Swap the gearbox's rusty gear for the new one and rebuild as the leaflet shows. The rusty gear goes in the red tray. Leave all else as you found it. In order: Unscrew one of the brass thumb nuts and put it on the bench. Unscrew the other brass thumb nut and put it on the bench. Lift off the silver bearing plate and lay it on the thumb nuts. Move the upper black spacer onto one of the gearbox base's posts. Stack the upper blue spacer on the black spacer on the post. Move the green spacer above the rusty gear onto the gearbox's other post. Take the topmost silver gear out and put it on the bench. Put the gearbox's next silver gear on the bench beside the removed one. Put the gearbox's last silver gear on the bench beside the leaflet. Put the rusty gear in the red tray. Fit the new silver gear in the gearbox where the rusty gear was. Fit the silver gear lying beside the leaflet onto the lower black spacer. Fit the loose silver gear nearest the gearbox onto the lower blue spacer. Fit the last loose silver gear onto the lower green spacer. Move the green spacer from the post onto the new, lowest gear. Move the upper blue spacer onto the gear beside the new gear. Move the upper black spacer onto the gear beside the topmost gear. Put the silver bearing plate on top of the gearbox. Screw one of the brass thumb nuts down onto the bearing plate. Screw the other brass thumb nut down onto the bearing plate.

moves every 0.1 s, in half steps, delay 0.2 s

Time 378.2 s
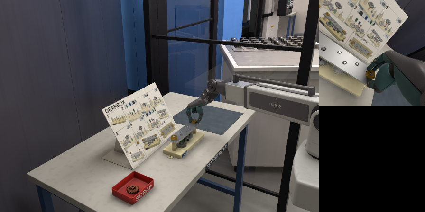C523 R539671599500600499426501567023t509529621i526565623m507569623r492528568l483530559e576618564

R501502503501608498500
R502500501501612498500t514518494l501500500
R502500501501616498500
R502500501499618497500
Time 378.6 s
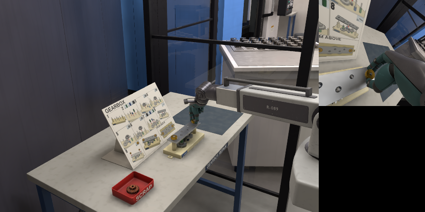C523 R539671599499600499494501600023t511528621i526565623m507568623r492528565l483531557e563618554

R502500501499618497500
R499500502499618497500t513519494i496485497m499493498r500501498
R496500502498616496500
R495500504497616498500m500497499
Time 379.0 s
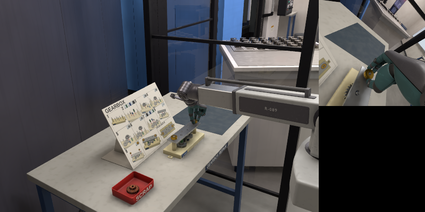C523 R540671599499600501570501571022t510528621i525566623m506564621r492528565l483531556e543618557

R494500506498608499500
R494500506497586498500
R497500505496556500500
R497500505497528501500
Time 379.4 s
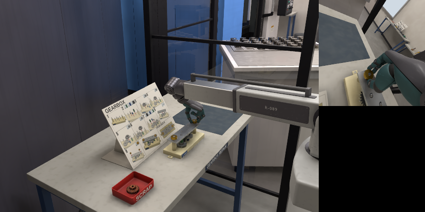C523 R540671599500600502600500500021t507529621i524565623m506564621r492529564l483531556e529618574

R498502503497510501500
hold
hold
Rt511513497i498491498m500497499
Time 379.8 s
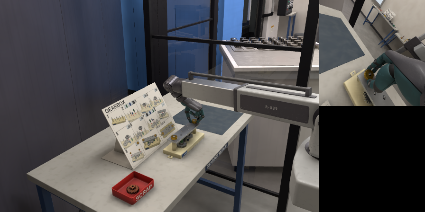C523 R540671599501600501598500482022t508528621i525565623m506565622r492529564l483531556e527619581

Rt503503500i499498500m500499500r500500499
Rt500499500i500501500m500501500r500500501l501500500
Rr499500500l499500500
R499500502t501499500i500501500m500501500r500500499l499500500
Ri500501500m500501500r500500499l500500501
Rt501496500i500504500m500504500l501500500
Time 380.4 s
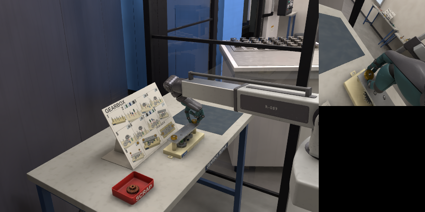C523 R540671599500600500598500482025t506526622i525566623m506567622r492529565l483531556e527619582

Rt505493500i500512499m500509500r500500503l501499504
Rt507491500i499512499m500511500r500499506l500500504
Rt506491500i499510499m500512501r499502509l499501507
Rt504491500i499508500m500512501r499502507l499500506
